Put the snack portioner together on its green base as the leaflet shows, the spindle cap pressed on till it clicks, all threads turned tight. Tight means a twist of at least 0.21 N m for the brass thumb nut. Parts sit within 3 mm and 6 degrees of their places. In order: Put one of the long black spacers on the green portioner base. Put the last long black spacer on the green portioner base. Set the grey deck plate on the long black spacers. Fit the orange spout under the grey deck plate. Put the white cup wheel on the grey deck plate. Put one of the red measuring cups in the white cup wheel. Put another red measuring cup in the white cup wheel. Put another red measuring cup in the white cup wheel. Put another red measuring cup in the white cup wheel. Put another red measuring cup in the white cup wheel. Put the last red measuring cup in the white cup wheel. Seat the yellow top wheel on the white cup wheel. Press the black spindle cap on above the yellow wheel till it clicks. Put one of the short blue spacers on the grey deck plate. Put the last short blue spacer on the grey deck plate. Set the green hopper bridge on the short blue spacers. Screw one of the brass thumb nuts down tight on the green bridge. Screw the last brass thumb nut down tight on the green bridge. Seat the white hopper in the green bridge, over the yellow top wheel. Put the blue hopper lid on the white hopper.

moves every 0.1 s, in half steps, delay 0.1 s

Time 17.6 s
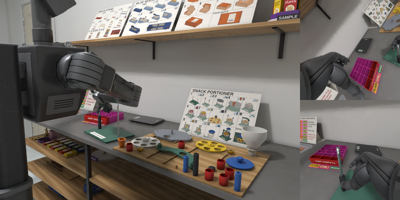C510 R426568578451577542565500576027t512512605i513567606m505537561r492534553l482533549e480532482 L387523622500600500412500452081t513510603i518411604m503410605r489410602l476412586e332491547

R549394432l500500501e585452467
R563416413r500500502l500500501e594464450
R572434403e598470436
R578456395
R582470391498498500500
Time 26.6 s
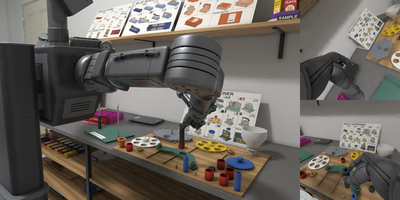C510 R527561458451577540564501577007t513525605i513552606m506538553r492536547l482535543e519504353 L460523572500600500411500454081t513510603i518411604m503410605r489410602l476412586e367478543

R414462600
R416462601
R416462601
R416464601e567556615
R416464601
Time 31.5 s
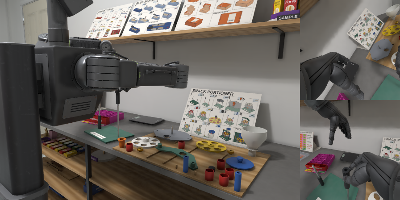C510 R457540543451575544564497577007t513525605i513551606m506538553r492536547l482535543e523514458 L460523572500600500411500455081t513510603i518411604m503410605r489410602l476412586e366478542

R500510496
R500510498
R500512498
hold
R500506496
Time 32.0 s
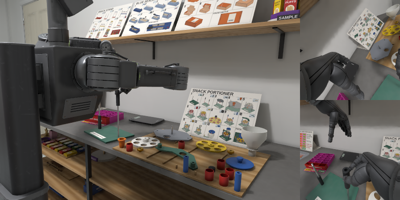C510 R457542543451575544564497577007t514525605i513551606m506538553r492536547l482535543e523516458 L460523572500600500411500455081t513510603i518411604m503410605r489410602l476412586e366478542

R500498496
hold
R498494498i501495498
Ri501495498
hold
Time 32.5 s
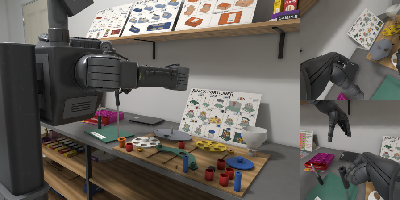C510 R457542543451575544564497577000t512532603i514545604m506538553r492536547l482535543e523516458 L460523572500600500411500455081t513510603i518411604m503410605r489410602l476412586e366478542

Rt501504499
R500498498
hold
hold
hold
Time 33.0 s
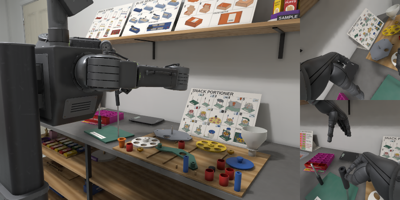C510 R457542543451575544564497577000t512532603i514544604m506538553r492536547l482535543e523516458 L460523572500600500411500455081t513510603i518411604m503410605r489410602l476412586e366478542

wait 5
Rt501501499i500498499m500500501r500500501
Rt500494501i499507501m500498503r500499504l501499503
Rt501487501i499515501m500500505r500498507l501498505
Rt500485501i499516501m500499507r500499504l500499503
Rt500490501i499512501
Ri500505500m500500504r500500502l500500501
Ri500501500
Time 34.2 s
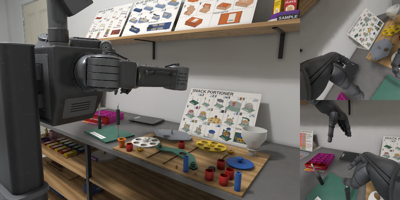C510 R457541543451575544564497577019t512518604i513562605m506536561r492535553l482534547e523516458 L460523572500600500411500455081t513510603i518411604m503410605r489410602l476412586e366478542

hold
Rr500500501l500500501
Rl500500501
R498498498498500498500l500500501
R492498500496500494500
R488496502494500490500
R486496505492500488500
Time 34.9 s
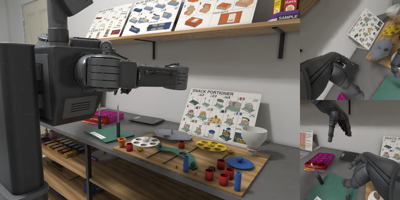C510 R456542543453577543564497577020t512517605i513562605m506537562r492534555l482533549e521514460 L460523572500600500411500455081t513510603i518411604m503410605r489410602l476412586e366478542

R488496504492500488500
R490498504492500490500e483470521
R492498502494500492500e488470512
hold
hold
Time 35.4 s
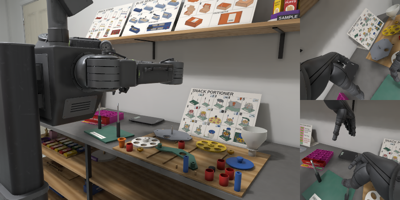C510 R454541544458582538564497577020t512517605i513562605m506537562r492534555l482533549e518509463 L460523572500600500411500455081t513510603i518411604m503410605r489410602l476412586e366478542

hold
hold
Lm500502500
Li498500500m500517498r500511501l500503502
Li496500500m500540486r500539494l501520506
Li496500500m501547466r501551474l505547495
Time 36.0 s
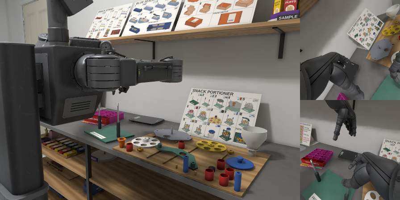C510 R454541544458583538564497577020t512517605i513562605m506537562r492534555l482533549e518509463 L460523572500600500411500455076t513510603i516411604m503432602r489427603l477419589e366478542

R500498496 Li497500500m502532462r502539459l506550470
Lm501512473r502517462l504530461
Lr500503479
Lr500500492l500499489
Rt500499500i500501500 Lt500499500i500501500l500499496
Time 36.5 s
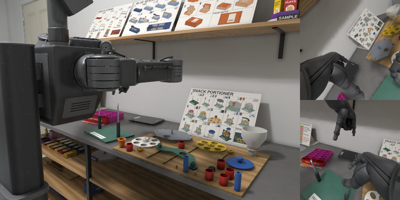C510 R454541544458583538564497577020t512517605i513562605m506537562r492534555l482533549e518509463 L460523572500600500411500455061t513511603i513411604m505463563r491466556l482467553e366478542

R516494495t500493500i500507500 L514508493502496502500t500498501i500502501
R536490493500500498500t500488500i500512500 L532522491504492504500t500496501i500503501e536508511
R570502487498500498500t500484500i500516500 L558542488508486506500t500498501
R599522484496500496500t500483500i500517500 L577558485512480510500
R619542481494502496500t500487500e555516432 L593570482514476509500e574492503
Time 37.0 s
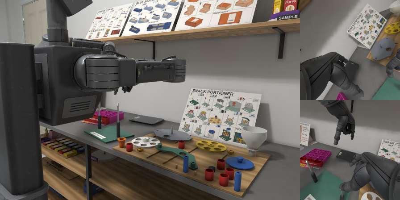C510 R466543543460584537564497577051t512497605i513583605m506537562r492534555l482533549e523509458 L469531571495600504415498447056t513508604i513415605m505463563r491466556l482467551e375478544

R627552479494502496500e551518428 L601576480516472511500e632506503
R627556479496500496500e547520428 L603580482516472511500e644518496
R625558481496500494500t500499500e541522430 L605580482518472511500e654526486
R625560481496500494500e535520435 L601582482518472511500e653534474
R625560479494502494500 L599584482518472509500
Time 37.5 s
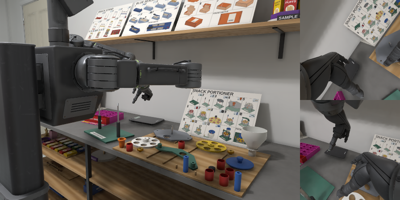C510 R491554540462586534564497577056t512493604i513585605m506537562r492534555l482533549e533513443 L489546569486598513427498432056t513507604i513415605m505463563r491466556l482467551e405481543

R625558479494502496500 L589588482516476507500
R625558479494502496500 L579594485512482506500e611588470
R625558481496500496500 L566600487508490504500e583608479
R625556483496500494500 L552606490e561624486
R625558483496500494500 L540608494e545614482
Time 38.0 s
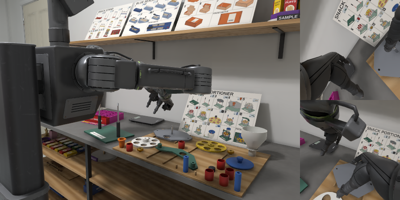C510 R518567536465588531564499577056t512493604i513585605m506537562r492534555l482533549e538517432 L506567566479596517436499424056t513507604i513415605m505463563r491466556l482467551e427499537

R623558481494502494500 L530610497e543600474
R621560481 L522610497
R619562481496502496500 L514608495
R605572484 L506594498
R586584487 L502576498
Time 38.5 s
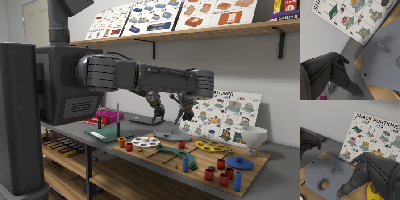C510 R544581533467590527564500577056t512493604i513585605m506537562r492534555l482533549e538521430 L511590566478596518436500423056t513507604i513415605m505463563r491466556l482467551e435517532

R554584492 L498548500
R526576495e483542525 L496524500
R506552498
hold
R496508500
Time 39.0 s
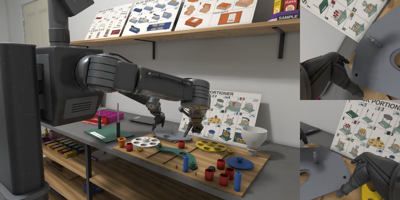C510 R552595532467590528564500577056t512493604i513585605m506537562r492534555l482533549e535528433 L511596566479596518436500423056t513507604i513415605m505463563r491466556l482467551e436522530

hold
hold
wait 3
R492496500
R490496500
hold
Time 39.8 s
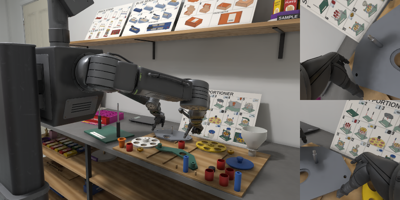C510 R552595532467590528564500577056t512493604i513585605m506537562r492534555l482533549e535528433 L511596566479596518436500423056t513507604i513415605m505463563r491466556l482467551e436522530

hold
hold
R496510498 L494510498
R496520498498500498500 L492520500
R496528498 L492528500
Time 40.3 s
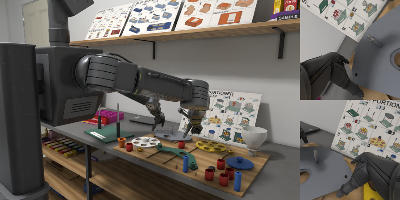C510 R551597532468591528564500577056t512493604i513585605m506537562r492534555l482533549e535529434 L511598566479596518436500423056t513507604i513415605m505463563r491466556l482467551e436523530

R496526498 L494526500
R498518498 L494518500
R496508498
hold
L496498498
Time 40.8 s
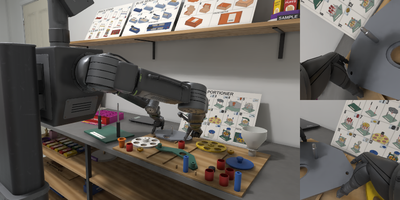C510 R551601532468591527564500577056t512493604i513585605m506537562r492534555l482533549e534531435 L510601566479596518436500423056t513507604i513415605m505463563r491466556l482467551e436526529

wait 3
R498498498t500503500i500497500l501499501 L498500498t500497500i500504500
R498500498t500505500i500495500 Lt500494500i500506500
Rt500505500i500496500 Li500505500
Rt500505500i500495500 Lt500495500i500506500
Rt500505500i500495500 Lt500495500i500500501
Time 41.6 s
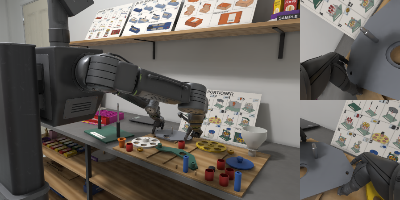C510 R552601532468591527564500577047t512499605i513579605m506537562r492534555l482532550e534532435 L511602566479596518436500423047t513501604i513421605m505463563r491466556l482467551e436526529

Rt500505500i500495500 Lt500498500i500502500
Rt500501500i500499500 Lt500493501i500509501m500500499r500500499l501500499
Rt501507501i500493501m500500499r500500499l500500499 L498498500t501487501i501517500m501500497r500500497l501500498
Rt502513501i501487501m500500497r500500497l500500498 Lt501483500i501518500
Rt501516500i501483500 Lt503485500m500500497r500500498l501500498
Rt502515500m500500497l501500498 Lt504483499i502515499m500500497r500500498l501500498
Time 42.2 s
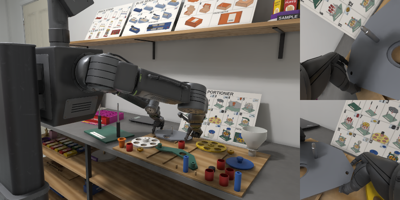C510 R552601532468591527564500577040t511503605i512575606m506537560r492534553l482532549e534532435 L510602567479596518436500423038t510496605i512427605m506463560r491466553l482467549e436526529

Rt503515499i502485499m500500497r500500498l501500498 Li502515499r500500498
Rt504514499i502485499r500500498 Lm500500497r500500498l500500498
Rt505514499i502485499m500500497r500500498l500500498 Lt505485499r500500498l500500498
Rr500500498l500500498
Lt506485499m500500498r500499498l500500498
R490486502m500500498r500500498l500501498 L500486494
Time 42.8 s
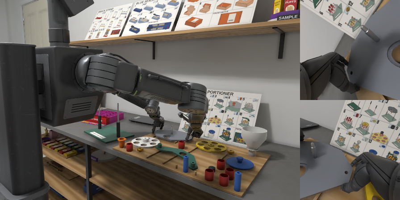C510 R552601532468591527565500576035t510507604i511572605m506537555r492534550l483533545e534532435 L510602567479596518436500423036t510495604i511428605m505463555r492466550l482467545e436526529

R490466502 L500466494e500478506
R486434501 L496434496t506485500m500499498r500499498l500499499e493450518
R478402501502502500500t506513500m500501499r500501499l500501499 L490402498500502498500
R462380502502504500500 L476380501498504496500
R446372502500504500500e517432481 L460370506494506494500
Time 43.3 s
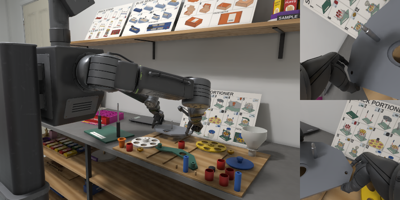C510 R551588532469591527566500575035t509507605i511572605m506538553r492535548l482534543e537524431 L509589567480596518435501424036t511494605i511428605m505462553r492465547l482466543e432516534

R426374507500504500500e514434487 L440372510490506490500
R408382512500504502500t507513499r499501499l500501500 L425380515483506485500
R392396512500506502500 L407396516481506483500e372436557
R380406515500506502500 L395406520479506481500e360448550
R371420515 L385420521479506481500e351458538
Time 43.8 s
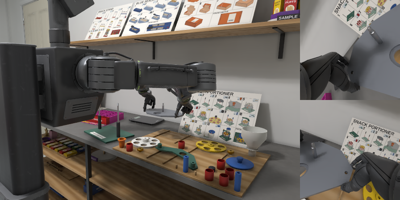C510 R533565533470591528569500572035t510507604i511572605m506538553r491536547l482535543e539512429 L493566571490599510432501427036t511494605i511428605m505462552r492465547l482466543e408500547

R365432517500504500500 L379430521479506481500
R361442518500504500500 L375440521479508481500
R357450520500506502500 L373450521479508481500
R355458518 L371458521479506481500
R355460518502504502500e459480582 L369460523479506481500
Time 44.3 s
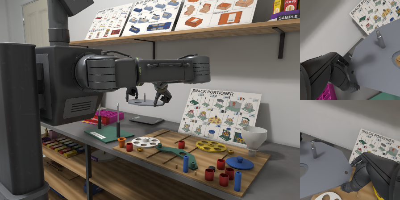C510 R505554536471591529572501569035t510507604i511572605m506538553r491536547l482535543e535507439 L467555576505600496429500430036t510493605i511428605m505462552r492465547l482466543e374498550

R355462518502504500500e453476586 L369462521479506483500e363516467
R355462518502506500500e442460590 L369464521479508483500
R355466518e428436591 L371466521477506481500
R357470518500504502500e416426589 L371470521477506481500t507486499r500499499l500499499
R363480518e405424584 L375478519479504481500
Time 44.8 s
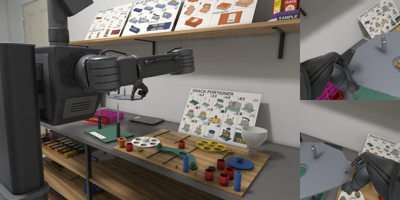C510 R476547540472591531575500567036t509507604i511572605m506538553r491536547l482535543e523497457 L439548581517597480426500433036t509493605i510428605m505462552r492464547l481465543e346503541

R371492517e405450578 L379490517479502483500
R394510514502500500500 L400512510481502485500
R428530509 L436530505486502489500
R462534504 L470536499490502492500
R486524501t508514500
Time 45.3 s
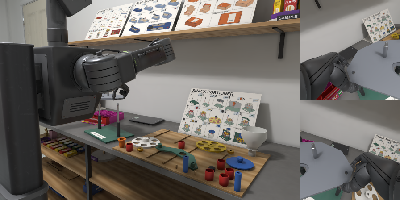C510 R456550543473591531575500566036t509507604i511572605m506538553r491536547l482535543e509493468 L419551584527591469425500434035t510493605i510428605m505462552r492464546l481465542e334508533

hold
Lt509486499
hold
hold
R498500500 L506498490502500498500
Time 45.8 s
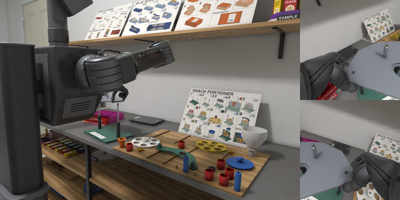C510 R456552543473591531575500566035t510507605i511572605m506538553r491536547l482535543e509494469 L419552584527591468425499434035t510493604i510428605m505462552r492464546l481465542e334509533

R500502498504498500500
L508498488502500498500
R498498498 L506498490
hold
R496496500502500500500
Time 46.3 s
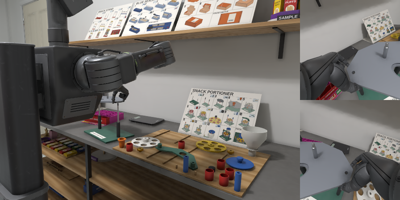C510 R456552542473591532575499566035t510507605i511572605m506538553r491536547l482535543e509494468 L419553584528591469425501434035t510493604i510428605m505462552r492464546l481465542e334509533

L504496492
hold
R496498500
R496502500 L506500492502500498500
R496504500 L506502492
R496508500502500500500 L506506492
R496508500 L506508492
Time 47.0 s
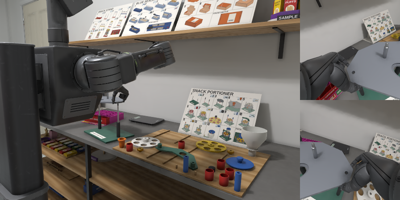C510 R456553543473591532575499566036t510507605i511572605m506538553r491536547l482535543e509495469 L420554584529591470425502434035t510493604i510428605m505462552r492464546l481465542e334509532

R496510498 L506510492
R496508500 L504508492
hold
hold
hold
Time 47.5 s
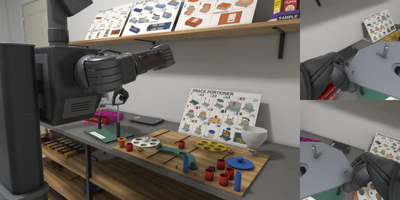C510 R456555543473591532575499566036t510507605i511572605m506538553r491536547l482535543e509496469 L419556584529591470425502434035t510493604i510428605m505462552r492464546l481465542e334509533

R496502498 L506502492
R496506498 L506508490498500500500
R496510498 L506512490
R496510500 L504512490
hold
L504502492
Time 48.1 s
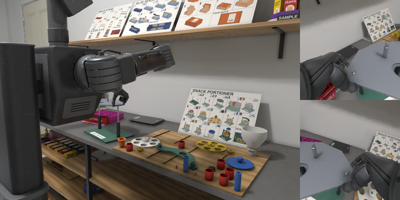C510 R456557543473591532575499566036t510507605i511572605m506538553r491536547l482535543e509497469 L420558584529591470425501434035t510493604i510428605m505462552r492464546l481465542e334509533

hold
hold
R496514500e492504506 L506514492
R496530500t509514499i502486499 L506530492
R496546500 L504546492
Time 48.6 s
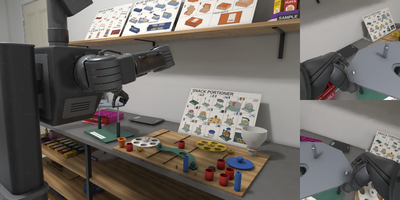C510 R456560542473591532575499566036t510507605i510572605m506538553r491536547l482535543e509498470 L420560584529591470425501434035t510493604i510428605m505462552r492464546l481465542e334510533

R496550500 L504550492
R496552500 L504552492t510486499i502514499
R496552500 L506552492
R496552498 L506552492
R496552500 L506552492
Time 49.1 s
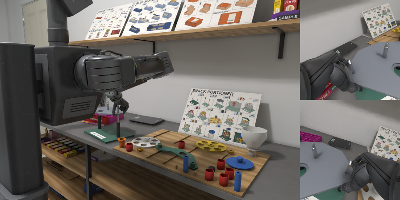C510 R456572542473591532575499566035t510507605i510571605m506538553r491536547l482535543e508506471 L420572584529591470425501434035t510493604i510429605m505462552r492464546l481465542e336511535

R496550500e496556502 L504550492
R496546500 L504546492
R496530500 L504530492
hold
hold
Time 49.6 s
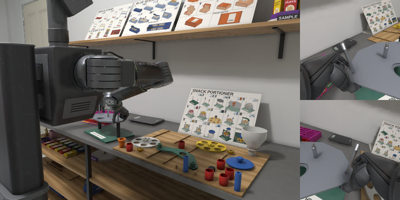C510 R456580543473591532575499566035t510507605i510571605m506538553r491536547l482535543e508514471 L420581584529591470425501434035t511493604i510429605m505462552r492464546l481465542e338513536

hold
R496496500t507510500i502490500 Lt507489500i502510500
Rt502503500i500497500 L506496492t502496500i500503500
R496494500t500499500i500501500 Lt500501500i500499500
Rt500499500i500501500 Lt501501500i500499500
Rt501498500i500501500 Lt502502500i500499500
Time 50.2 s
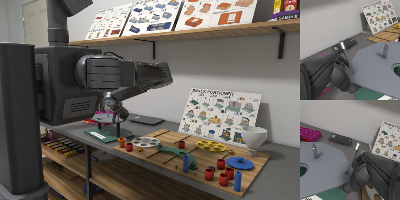C510 R456580543473591532575499566038t509505604i510574605m506538553r491536547l482535543e508514471 L420581584529591470425501434038t509495604i510426605m505462552r492464546l481465542e338513536

R500496496t501498500i500501500 L502494494t502502500i500499500
R504484492t502495500i500504500m500500501r500499501l500499501 L498482500t502505500i500495500m500500502r500501501l500500501
R510468488t503489500i502510500m500499504r500498503l500500502 L492468506t503511500i502489500m500501505r500503503
R513458483t503491500i503510500m500498506r500499505l500499503 L488456510t503510500m500502506r500501504l501502504
R511456484i502504500m500499506 L488456508t502504500i502496500m500501506r500501503l501502505
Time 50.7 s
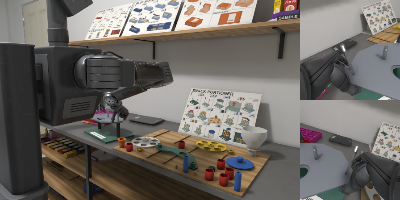C510 R457577542473591533575498566052t511496605i511584605m506537556r491534549l481535544e510512470 L419578585529591469425501434053t511505604i511416605m505463556r492466548l481465543e337512536

R508470488t501500500m500500505r500500502l501498504 L492468506m500500505r500500505l500501503
Rr500500502 L496482502l500500502
R502494496l501499503 Lr500500504
Rr500500502 Lr500500502l500500501
Rr500500502 L500498496l500500501
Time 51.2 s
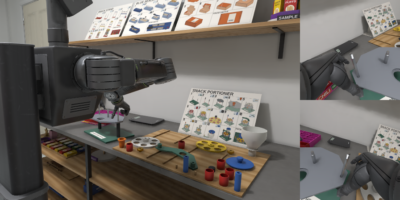C510 R458572540473591533575498566054t512494604i512585605m506537562r491534554l482533550e511510469 L418573586529591469425501434054t513506604i512415605m505464562r492466555l482467548e337512535

Ll501501502
hold
hold
R504500496 L502498496
L504496494
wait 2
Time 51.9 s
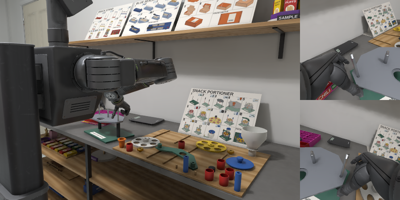C510 R458572540473591533575498566054t512494604i512585605m506537562r491534555l482533550e512510469 L418573586529591469425501434054t513506604i512415605m505464562r492466555l482468550e336512535

L500498496
hold
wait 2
Rt500499500i501501500m499500505
Rt500498500i504502500m499505522
Rt500496499i506503499m499525538
